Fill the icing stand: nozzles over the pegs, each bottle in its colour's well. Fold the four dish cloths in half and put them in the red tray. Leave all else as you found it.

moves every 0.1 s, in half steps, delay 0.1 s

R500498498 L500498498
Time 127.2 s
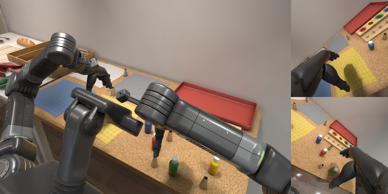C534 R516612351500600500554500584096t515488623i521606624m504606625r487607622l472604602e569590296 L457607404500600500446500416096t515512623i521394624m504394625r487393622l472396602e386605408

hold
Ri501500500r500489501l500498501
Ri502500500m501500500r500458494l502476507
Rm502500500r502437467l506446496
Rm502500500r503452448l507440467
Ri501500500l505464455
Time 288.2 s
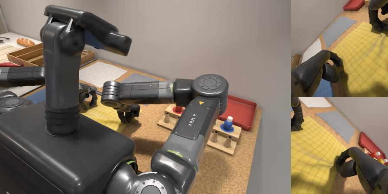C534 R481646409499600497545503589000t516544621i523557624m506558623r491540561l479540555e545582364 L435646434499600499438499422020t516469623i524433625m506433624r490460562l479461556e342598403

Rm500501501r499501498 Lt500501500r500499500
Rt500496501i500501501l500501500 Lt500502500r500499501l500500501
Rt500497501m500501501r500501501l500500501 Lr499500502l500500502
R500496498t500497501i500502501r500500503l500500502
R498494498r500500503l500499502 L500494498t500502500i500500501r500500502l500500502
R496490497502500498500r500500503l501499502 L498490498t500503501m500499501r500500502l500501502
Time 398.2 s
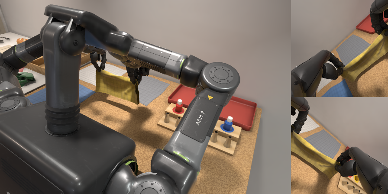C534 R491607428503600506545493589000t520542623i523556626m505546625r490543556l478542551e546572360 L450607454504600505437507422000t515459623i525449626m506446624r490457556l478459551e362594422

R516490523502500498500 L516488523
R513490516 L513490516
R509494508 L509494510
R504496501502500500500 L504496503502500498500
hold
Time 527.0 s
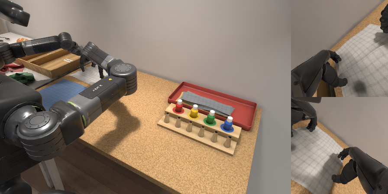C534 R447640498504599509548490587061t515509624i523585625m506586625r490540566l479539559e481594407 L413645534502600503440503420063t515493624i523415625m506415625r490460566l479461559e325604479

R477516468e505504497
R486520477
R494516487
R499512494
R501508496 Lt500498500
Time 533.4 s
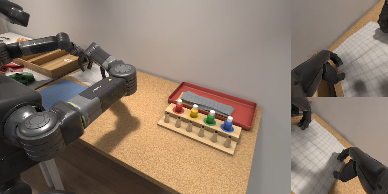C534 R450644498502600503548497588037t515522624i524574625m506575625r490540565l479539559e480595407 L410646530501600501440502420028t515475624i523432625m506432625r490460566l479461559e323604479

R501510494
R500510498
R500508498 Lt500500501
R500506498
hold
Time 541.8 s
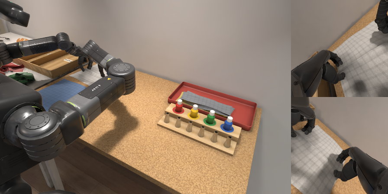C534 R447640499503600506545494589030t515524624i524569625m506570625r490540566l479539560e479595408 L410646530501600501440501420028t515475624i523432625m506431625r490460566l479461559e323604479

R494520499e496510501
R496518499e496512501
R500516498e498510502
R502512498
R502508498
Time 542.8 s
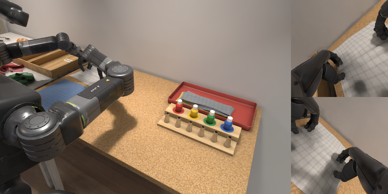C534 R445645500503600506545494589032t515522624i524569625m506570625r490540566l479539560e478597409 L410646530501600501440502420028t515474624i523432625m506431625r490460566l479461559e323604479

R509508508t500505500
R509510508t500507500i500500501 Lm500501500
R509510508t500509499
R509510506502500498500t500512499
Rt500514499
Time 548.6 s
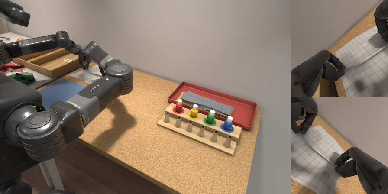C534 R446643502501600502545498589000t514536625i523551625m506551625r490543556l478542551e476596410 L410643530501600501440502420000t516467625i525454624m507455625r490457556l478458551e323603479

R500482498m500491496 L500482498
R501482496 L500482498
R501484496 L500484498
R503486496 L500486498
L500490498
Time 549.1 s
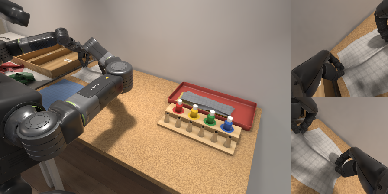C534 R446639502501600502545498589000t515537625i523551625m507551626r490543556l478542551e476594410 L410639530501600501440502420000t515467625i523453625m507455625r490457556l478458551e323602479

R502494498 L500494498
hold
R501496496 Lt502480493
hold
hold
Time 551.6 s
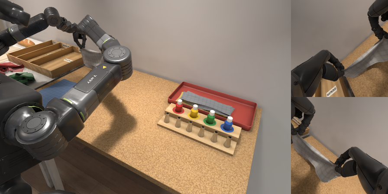C534 R448610504507599515541484590000t515537625i524551626m507551626r490543556l478542551e476579407 L410609530510599512437516424000t515467625i523453624m507455625r490457556l478458551e321593478

R502480498 L498480498
R502482498 L498482498502500500500
L500488498
hold
hold
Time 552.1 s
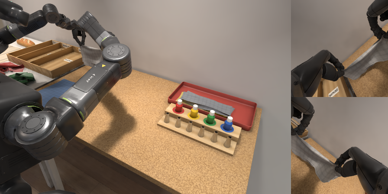C534 R448605505507598516541482589000t515537625i524551626m507551626r490543556l478542551e475577407 L410605530511598513436517425000t515467625i523453624m507455625r490457556l478458551e321590478

R501496496
hold
hold
hold
hold
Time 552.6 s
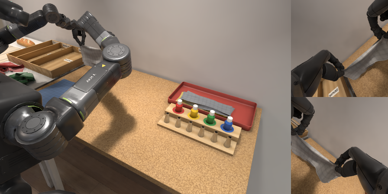C534 R448605505507598516541482589000t515537625i524551626m507551626r490543556l478542551e475577407 L410605530511598513436517425000t515467625i523453624m507455625r490457556l478458551e321590478

hold
hold
hold
B500498500
B500492500
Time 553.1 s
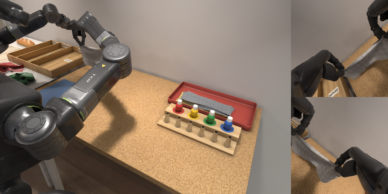C534 R448605505507598516541482589000t515537625i524551626m507551626r490543556l478542551e475577407 L410605530511598513436517425000t515467625i523453624m507455625r490457556l478458551e321590478

B500481500
B500469500
B500459500
B500451500
B501444501
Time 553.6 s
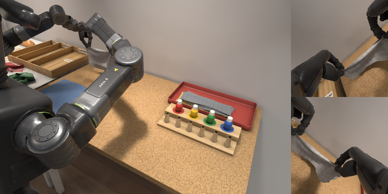C534 R462605496507598516541482589000t515537625i524551626m507551626r490543556l478542551e487577400 L423605522511598513436517425000t515467625i523453624m507455625r490457556l478458551e332590471

B501439501
B500435501
B500435500
B501436501
B501438501
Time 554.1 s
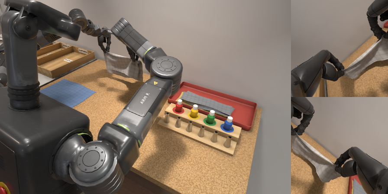C534 R490605478507598516541482589000t515537625i524551626m507551626r490543556l478542551e515577383 L452605504511598514436517425000t515467625i523453624m507455625r490457556l478458551e360590453

B500444501
B500451500
B500459500
B500469500
B500479500
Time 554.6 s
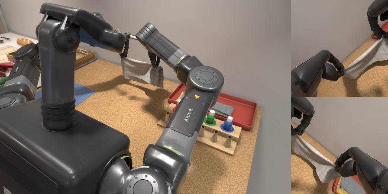C534 R513605463507598517541482589000t515537625i524551626m507551626r490543556l478542551e539577367 L475605489511598514436517425000t515467625i523453624m507455625r490457556l478458551e384590437

B500491500
hold
hold
B500500500
hold
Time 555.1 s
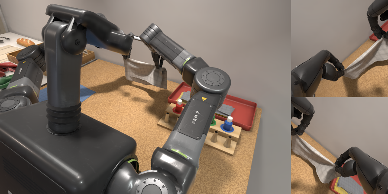C534 R516605462507598516541482590000t515537625i524551626m507551626r490543556l478542551e544577365 L477605488511598513437517425000t515467625i523453624m507455625r490457556l478458551e389590434

hold
hold
hold
hold
hold
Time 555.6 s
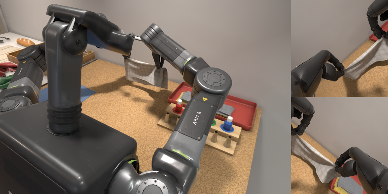C534 R516605462507598516541482589000t515537625i524551626m507551626r490543556l478542551e544577364 L478605487511598513436517425000t515467625i523453624m507455625r490457556l478458551e389590434

hold
hold
hold
hold
hold
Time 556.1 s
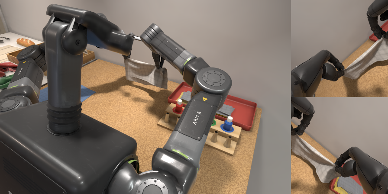C534 R516605462507598516541482589000t515537625i524551626m507551626r490543556l478542551e544577364 L478605487511598513436517425000t515467625i523453624m507455625r490457556l478458551e389590434

hold
hold
hold
hold
hold
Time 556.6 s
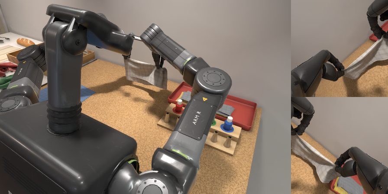C534 R516605462507598516541482589000t515537625i524551626m507551626r490543556l478542551e544577364 L478605487511598513436517425000t515467625i523453624m507455625r490457556l478458551e389590434

hold
R507496497 L507496497
R514496498 L512496498
R520496499502500500500 L520496499
R524498500 L522496500502500498500
R526498500502500498500 L526496500
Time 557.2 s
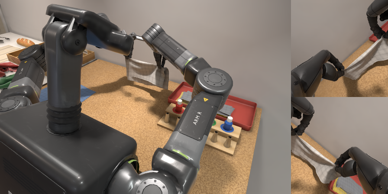C534 R519605462507598517541482589000t515537625i524551626m507551626r490543556l478542551e545577364 L480605487511599513436517425000t515467625i523453624m507455625r490457556l478458551e391590435

R531496499502500498500 L528496501502500498500
R535496500502500498500 L534496502502500498500
R540496501504500499500 L538496500505500497500
R544496501504500499500 L542496501
R547496500504500499500 L545496499505500497500
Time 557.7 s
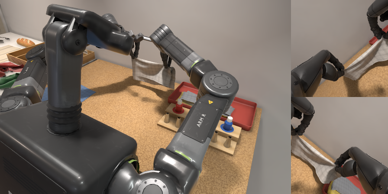C534 R527605463509598519541479589000t515537625i524551626m507551626r490543556l478542551e548579362 L488605488513598515437520425000t515467625i523453624m507455625r490457556l478458551e397590436

R551496500504500499500 L549496498505500497500
R555496499505500497500 L553496499505500497500
R559494498505500497500 L557494497505500497500
R561496496507500497500e523502484 L561496496505500497500
R564496494 L564496494505500497500
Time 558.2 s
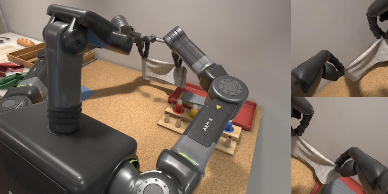C534 R540604464510597522540475588000t515537625i524551626m507551626r490543556l478542551e554581359 L501604489515597518437524426000t515467625i523453624m507455624r490457556l478458551e408590437

R566496491506500499500 L564496492505500495500e553492497
R566496491507500497500 L562496490507500495500
R565498488507500497500 L563496488507500495500
R565496486505500497500 L563498488505500497500
R563498486505500497500 L563498486505500497500
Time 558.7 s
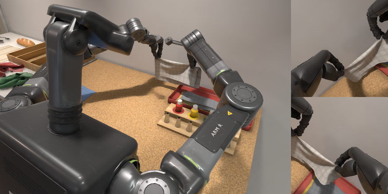C534 R557604463512595527540470587000t515537625i524551626m507551626r490543556l478542551e561582353 L518604488519596522438529427000t515467625i523453624m507455624r490457556l478458551e421588436

R563498484507500497500 L561498484505500495500
R562498482507500497500 L561498484507500495500
R564498482507500497500e522506477 L561498484507500495500
R562498482 L562498482505502497500
R562498482504500499500 L558498481505502497500
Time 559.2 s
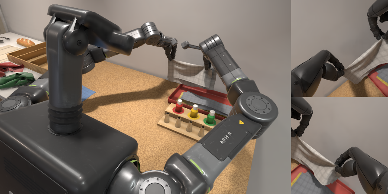C534 R574604459515594532539465585000t515537625i524551626m507551626r490543556l478542551e567585346 L535604485522594526439534428000t515467625i523453624m507455624r490457556l478458551e436588433

R558500483507500497500 L556498483505500495500e553496476
R556502483 L551502484505500495500e551496476
R549502484505500497500 L549502486505500495500
R545504485504500499500 L545506487505500497500
R543506487504500499500 L541506486505500497500
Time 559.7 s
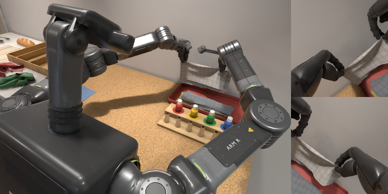C534 R589605456516592535538461584000t515537625i524551626m507551626r490543556l478542551e572587340 L550605481526592529440539430000t515467625i523453624m507455624r490457556l478458551e448587427

R538504488504502499500 L535504487
R532506489505500497500 L530504489503500496500
R528504488 L526504490503500496500
R526504490502500498500 L524506490505500497500e528498480
R520504491 L520506491e526494480
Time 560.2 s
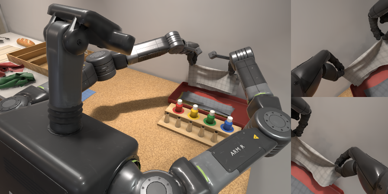C534 R599607453518591538537458583000t515537625i524551626m507551626r490543556l478542551e574590337 L560607478528591532441542431000t515467625i523453624m507455624r490457556l478458551e458588421

R517506493502500498500 L515502494502500498500e524496480
R513502494 L511502494
R509502493 L507502495
L503502496
R500498498
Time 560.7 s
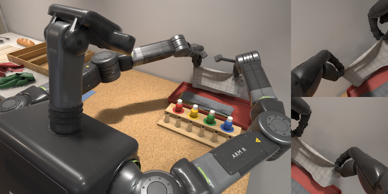C534 R604608452518590540537456582000t515537625i524551626m507551626r490543556l478542551e575591336 L565608477529590533441544432000t515467625i523453624m507455624r490457556l478458551e463587417

hold
hold
hold
hold
hold
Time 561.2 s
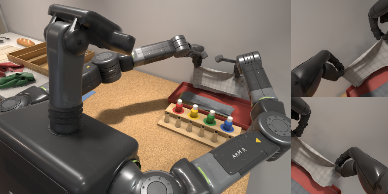C534 R605609451518590540537456582000t515537625i524551626m507551626r490543556l478542551e575592336 L566609477529590533441544432000t515467625i523453624m507455624r490457556l478458551e463588417

hold
hold
hold
R496502497 L494502497
R496508497 L494508499
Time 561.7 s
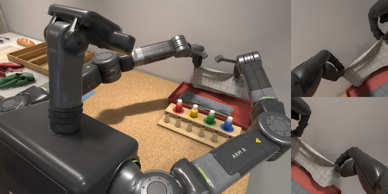C534 R605609451518590540537456582000t515537625i524551626m507551626r490543556l478542551e575592336 L566609477529590533441544432000t515467625i523453624m507455624r490457556l478458551e463588417

R498514500498500500500 L496516499
R498516500 L496518499498500502500
R496520497498500502500 L494520497
R497520495498500502500 L493518495498500502500
R494518489496500501500 L489518490497500504500
